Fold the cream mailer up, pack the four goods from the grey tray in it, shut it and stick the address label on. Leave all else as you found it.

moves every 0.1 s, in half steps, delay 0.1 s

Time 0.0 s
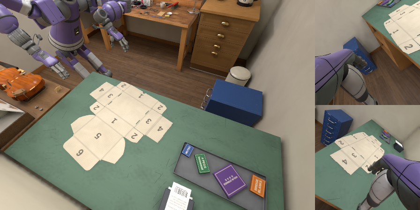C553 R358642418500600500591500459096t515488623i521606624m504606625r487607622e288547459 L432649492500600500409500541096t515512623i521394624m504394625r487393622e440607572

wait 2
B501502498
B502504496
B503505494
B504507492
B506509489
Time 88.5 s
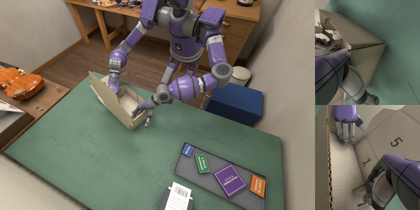C553 R435676391476592469516473405000t515537606i519550609m506546562r490543556e440655500 L480679355471566430570464438065t515493624i520415626m504412625r487412621e578618384

R496500498t500497500i500502500 L500526506506500500500
R498494499t500497500i500503500 L500524506504502500500i504490499
R502470501t501494500i499509500m500500502r500499502 L502522505502502501500i504488500
R506444502t501489500i498514499m500499506r500499505 Li504487500
R504434506t501488500i498515499r500499505 Li505486500
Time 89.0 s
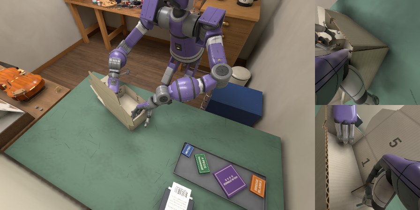C553 R435674391476592470516473405003t515532606i519555609m506545563r490543556e439654500 L479680356471570435572471436063t515493624i518418624m504412625r487412621e578619384

R504442510502498496500t501491500m500500506r500499505 Li505485500
R502448516507496488500t501497500m500500506r500499505 Li506484500
R499458519512492481500t501501500r500499505 Li506483500
R497464523514488476500t501503500m500499504 Li507483500
R496468524516486472500 L503522503i508482499
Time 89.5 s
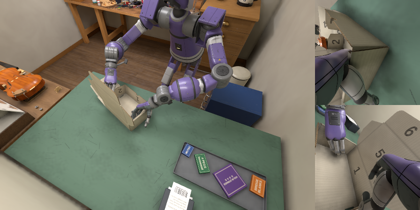C553 R437659395483595473517475405021t516521606i517570608m506544572r490541564e434648499 L479680356471570435572471437064t515493624i519417625m504412625r487412621e578619384

R495476522514490476500 Li508481499
R497482518513492479500 Li509480498
R498490510 Li509479498
R497498501504498495500
Li509478497
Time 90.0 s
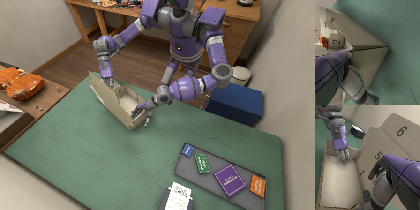C553 R437653401503598483521482404019t517523606i517570608m506543574r490540566e430642498 L479679356470569435572471437064t515493624i520417626m504412625r487412621e579619384

R499502497500500500500 Li509478497
Li509477497
Li509477497
R498506504500502500500t500497500i500503499 Li509476496
R496524535500510500500t499492501i499509500
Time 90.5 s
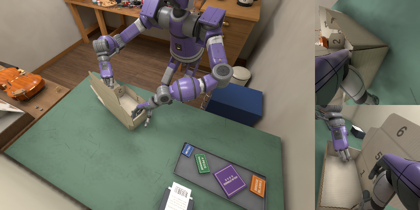C553 R437653401504598483521483404019t517523606i517570608m506543574r490540566e430642497 L479679356470569434572471437065t515493624i521416626m504412625r487412621e579619384

R495542565500518500500t498490503i498510502 Li509475496
R493554558500520500500
R493560527501518498500i499503502 Li510474495
R492566503501514498500
R492566494500510500500
